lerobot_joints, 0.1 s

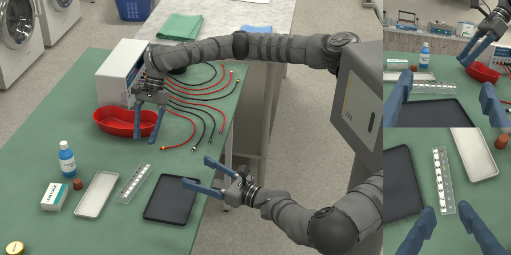R joints 69 52 -62 82 115 -86 -3, 661 -299 124, 31 40 -87, 80 -60 0, 35. L joints 87 26 -128 115 -29 -66 -31, 544 -79 139, 67 -74 0, -74 -67 0, 100. Camera 819 1003 1130, -19 -78 -60, -97 24 -2
{"right_j1.pos": 69.2, "right_j2.pos": 52.3, "right_j3.pos": -61.7, "right_j4.pos": 82.2, "right_j5.pos": 114.6, "right_j6.pos": -86.3, "right_j7.pos": -3.1, "right_grip.pos": 28, "left_j1.pos": 87.5, "left_j2.pos": 26.1, "left_j3.pos": -127.5, "left_j4.pos": 115.3, "left_j5.pos": -29.0, "left_j6.pos": -65.7, "left_j7.pos": -31.1, "left_grip.pos": 81}

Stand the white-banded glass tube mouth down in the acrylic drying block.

{"right_j1.pos": 70.7, "right_j2.pos": 55.8, "right_j3.pos": -61.0, "right_j4.pos": 84.8, "right_j5.pos": 118.5, "right_j6.pos": -89.4, "right_j7.pos": -2.5, "right_grip.pos": 50, "left_j1.pos": 87.4, "left_j2.pos": 27.3, "left_j3.pos": -127.9, "left_j4.pos": 116.7, "left_j5.pos": -29.6, "left_j6.pos": -66.1, "left_j7.pos": -31.4, "left_grip.pos": 99}
